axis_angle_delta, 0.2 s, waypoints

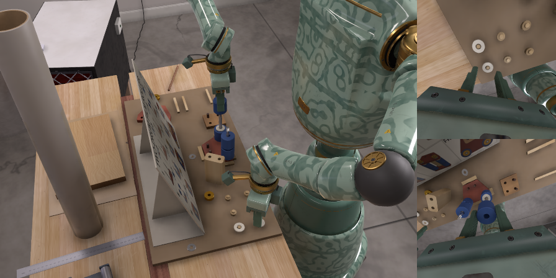R 356 -112 173, -1 0 -100, -25 -97 0, 39. L 370 219 60, 1 1 -100, -65 -76 -1, 39. Base. Camera 679 791 959, -21 -68 -70, -94 33 -3

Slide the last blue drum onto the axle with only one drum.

right position: -0.1 0.0 -1.4; gripper: 0.0
left position: 0.0 0.0 0.0; rotation: 0.98 0.13 -0.17 0.1
base: 0.0 0.0 0.0
